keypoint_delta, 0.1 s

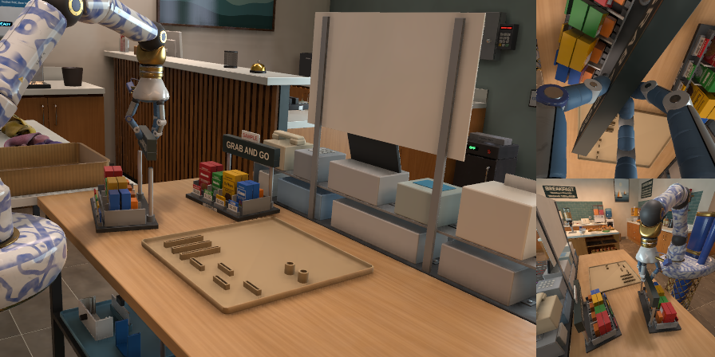R -293 273 1431, -1 100 -1, 95 1 31, 17, tips 0 -26 146, 9 7 147, -9 6 146. Base. Camera 491, 1 25 97, 100 -5 0

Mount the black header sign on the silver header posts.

R499506501511500504482500496t500514494i495491495m505491495 B500500500
